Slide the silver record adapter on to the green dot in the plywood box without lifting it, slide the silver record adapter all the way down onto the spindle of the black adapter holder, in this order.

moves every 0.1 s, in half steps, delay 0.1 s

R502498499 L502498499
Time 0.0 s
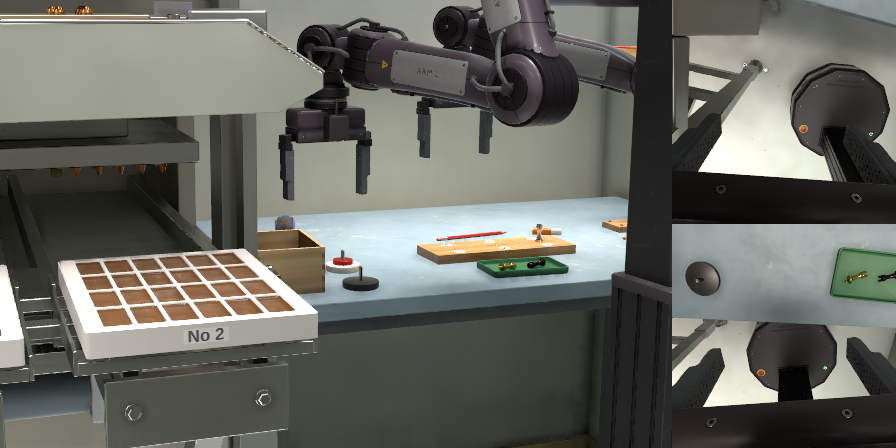C512 R554567728500600500589500545110e631530683 L499573660500600500589500545110e564528599

R502504499 L502504499
R503518498e498518501 L503518498e498518501
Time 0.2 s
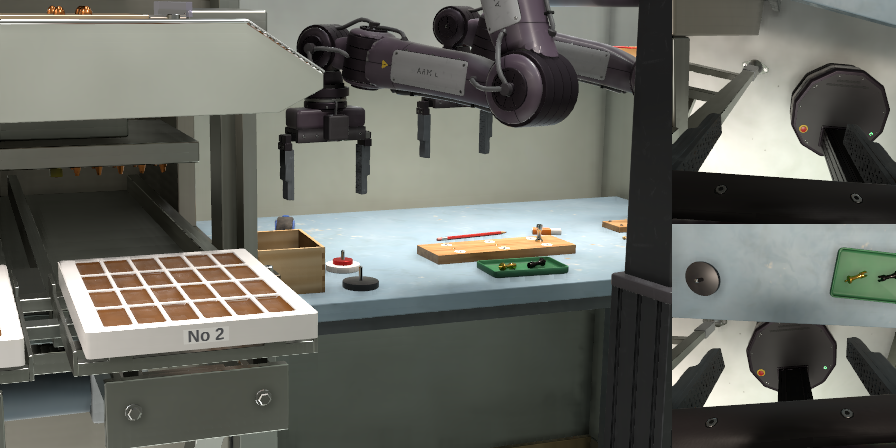C512 R554567728500600500589500545110e631530683 L499574660500600500589500545110e564528599

R504534500e500536500 L503534498e498536501
R504546500e500544500 L503544501e498544501
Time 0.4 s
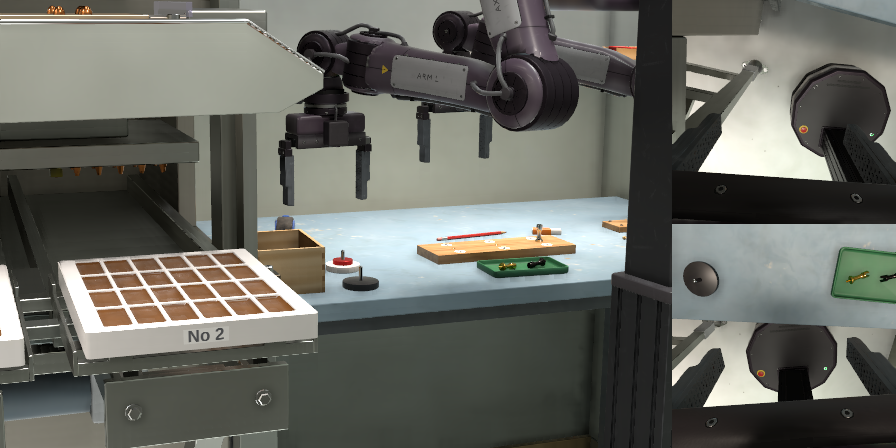C512 R554570728500600500589500545110e631532683 L499577660500600500589500545110e565530599

R502548499e499542498 L503548501e498542501
R502544499e498540501 L502544499e498542501
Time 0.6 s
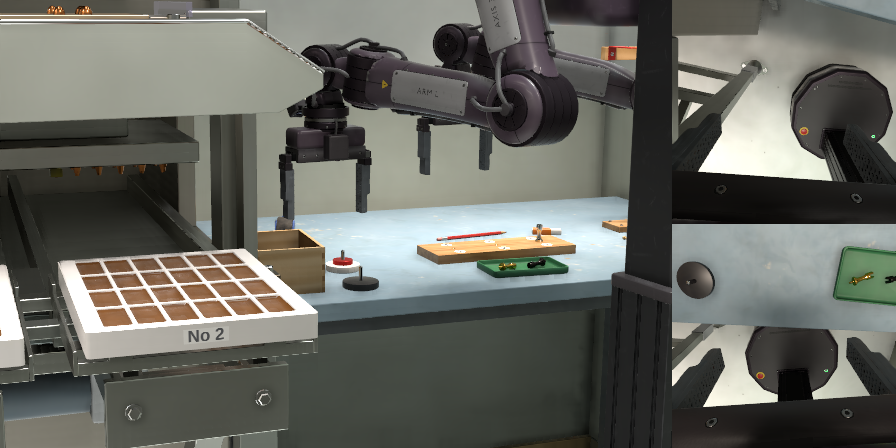C512 R554576728500600500589500545110e631537683 L499582661500600500589500545110e565534599

R502534499e497540502 L503534498e497542499
R503518498e497532502 L503518498e494536499
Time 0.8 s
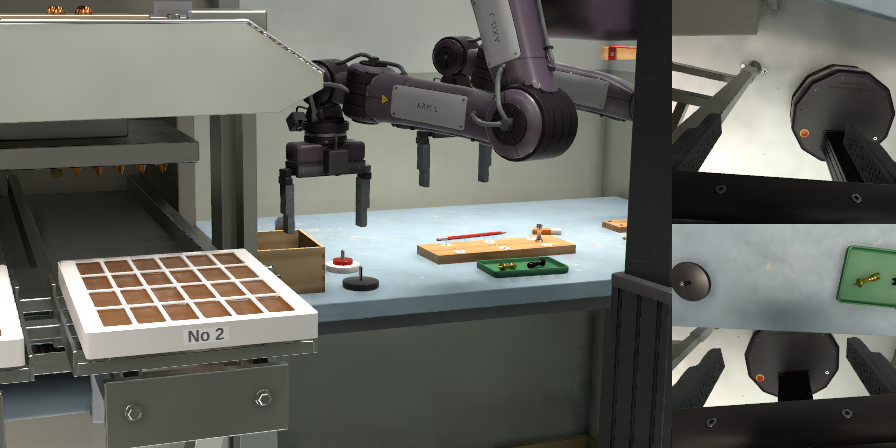C512 R554581728500600500589500545110e631541683 L499587660500600500589500545110e565539599

hold
R502498499 L502498499
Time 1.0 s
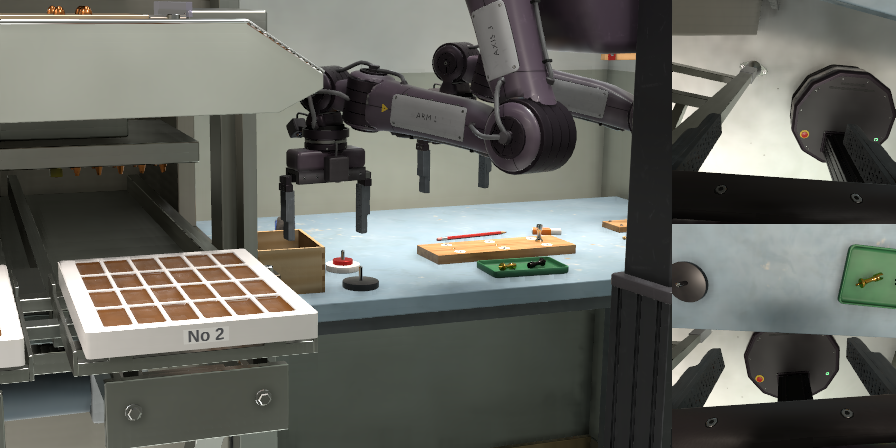C512 R554582728500600500589500545110e631545683 L499589660500600500589500545110e564543599

hold
hold
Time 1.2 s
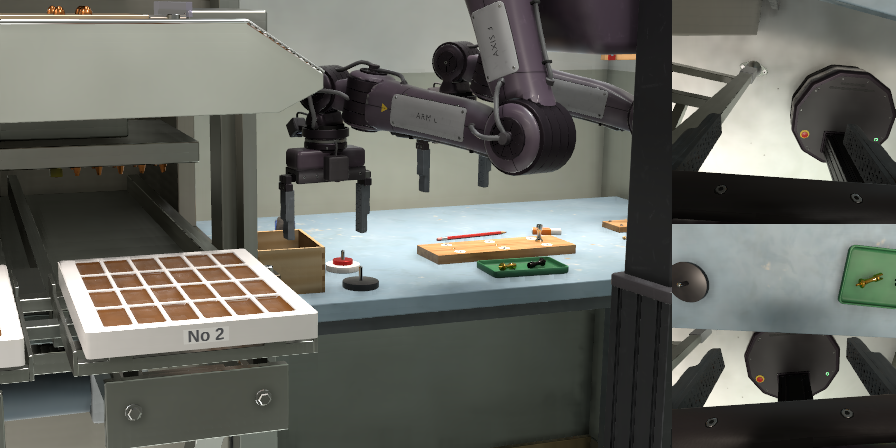C512 R554582728500600500589500545110e631545683 L499588660500600500589500545110e564543599

hold
L497500514504502502460
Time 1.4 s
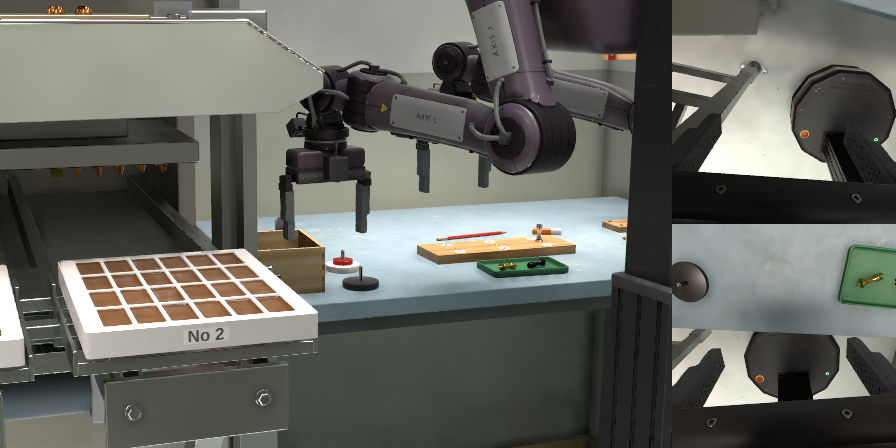C512 R554582728500600500589500545110e631545683 L499588660500600500589500545110e564543599

L489502532508504505460
L480506559509506504460
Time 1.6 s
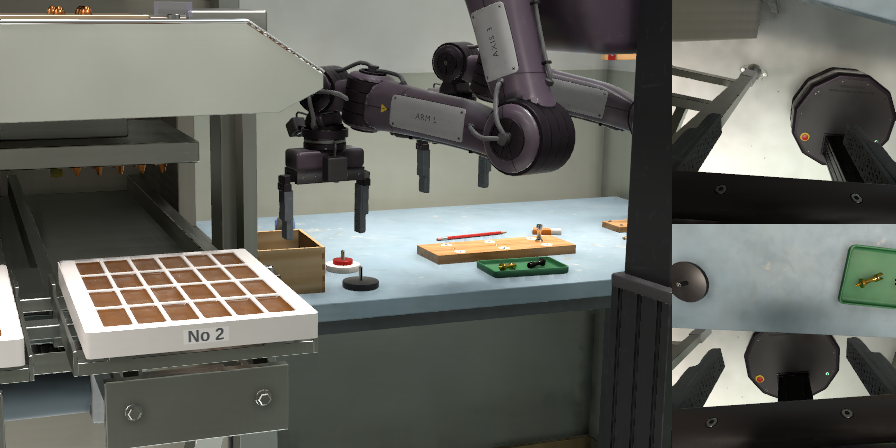C512 R554582728500600500589500545110e631545683 L498589663499600502590500544110e564544600

L470510582509506504500
L464510595509506504460
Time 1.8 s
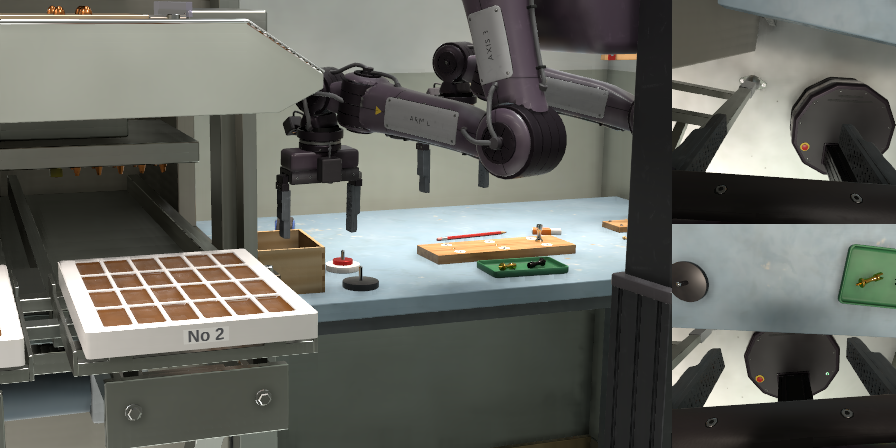C512 R554582728500600500589500545110e631545683 L495590670498600505591499542093e562545604

L463510600509506504460
L465510599510506505460
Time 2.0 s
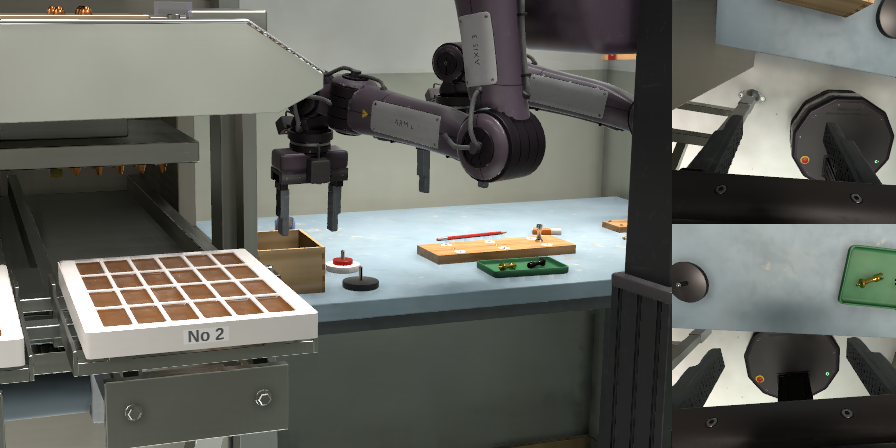C512 R554582728500600500589500545110e631545683 L491591681497600509592499540064e557547611

L465510599510506505460
L465510599509504504460
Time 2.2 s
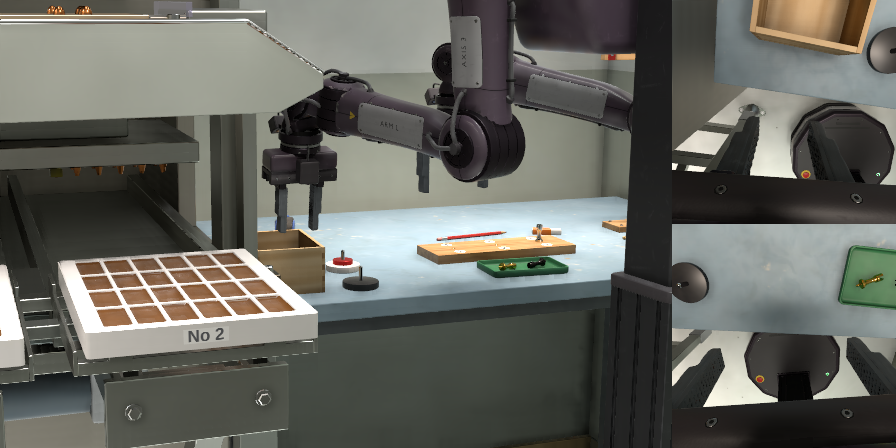C512 R554582728500600500589500545110e631545683 L486593692496599512593499537036e552548618

L465510599509504504471
L465510599510506505500
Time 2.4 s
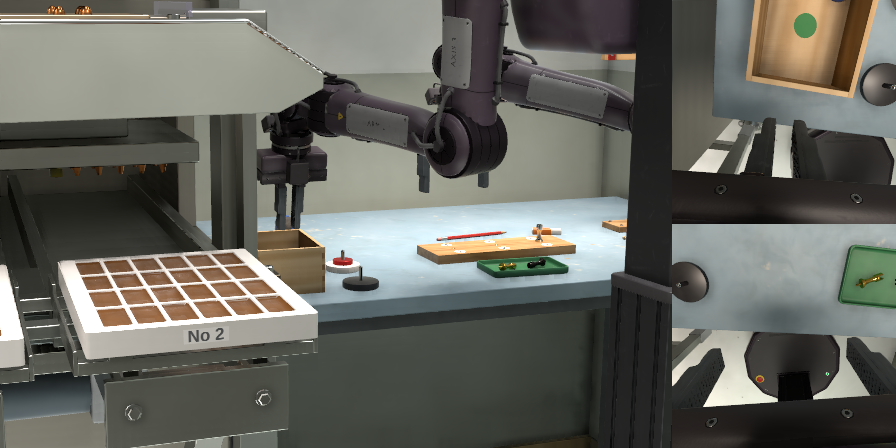C512 R554582728500600500589500545110e631545683 L482594703495599515593499536007e547548627

L464510598512506504500
L464508595512506504500
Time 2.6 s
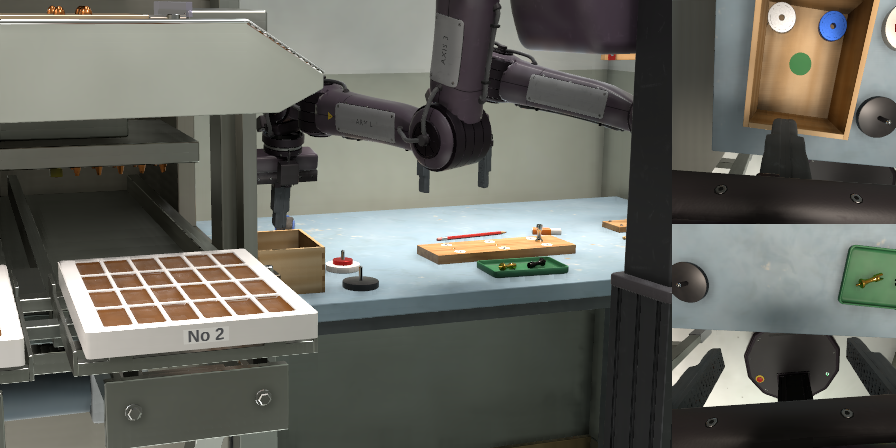C512 R554582728500600500589500545110e631545683 L478596715494598519594500534000e543547635

L470508589510506505500
L477506566510504505500
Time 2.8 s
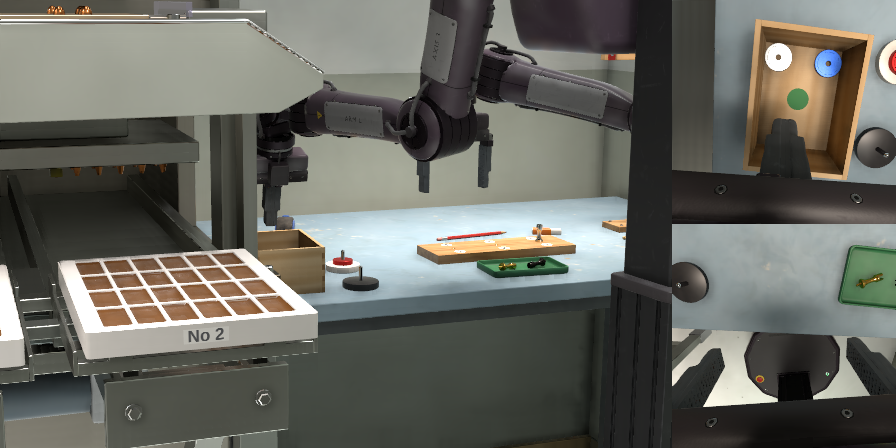C512 R554582728500600500589500545110e631545683 L474597725493597523595499531000e539544643

L487502541509504504500
L496498517507504503500
